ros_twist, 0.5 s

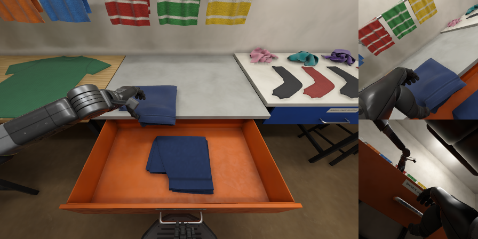R 157 0 43, 95 0 -32, 32 0 95, 60, tips 15 9 124, 21 86 125, 4 84 125, -13 85 122, -28 87 110. L 547 167 271, 27 -15 -95, -94 15 -30, 75, tips 15 -2 124, 21 -92 125, 4 -91 125, -13 -92 121, -27 -93 108. Base. Head 0 40. Camera 149 1 642, 66 0 -75, 0 -100 0

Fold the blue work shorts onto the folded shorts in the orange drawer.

right_twist: {linear: {x: 0.000, y: -0.002, z: -0.001}, angular: {x: 0.00, y: 0.00, z: 0.00}}
right_gripper: {position: 0.060}
right_thumb: {thumb_x: 0.000, thumb_y: 0.000, thumb_z: 0.000}
right_index: {index_x: 0.000, index_y: 0.000, index_z: 0.000}
right_middle: {middle_x: 0.000, middle_y: 0.000, middle_z: 0.000}
right_ring: {ring_x: 0.000, ring_y: 0.000, ring_z: 0.000}
right_little: {little_x: 0.000, little_y: 0.000, little_z: 0.000}
left_twist: {linear: {x: 0.000, y: 0.000, z: 0.000}, angular: {x: 0.00, y: 0.00, z: 0.00}}
left_gripper: {position: 0.075}
left_thumb: {thumb_x: 0.000, thumb_y: 0.000, thumb_z: 0.000}
left_index: {index_x: 0.000, index_y: 0.000, index_z: 0.000}
left_middle: {middle_x: 0.000, middle_y: 0.000, middle_z: 0.000}
left_ring: {ring_x: 0.000, ring_y: 0.000, ring_z: 0.000}
left_little: {little_x: 0.000, little_y: 0.000, little_z: 0.000}
cmd_vel: {linear: {x: 0.000, y: 0.000}, angular: {z: 0.000}}
head: {pan: 0.00, tilt: 0.00}
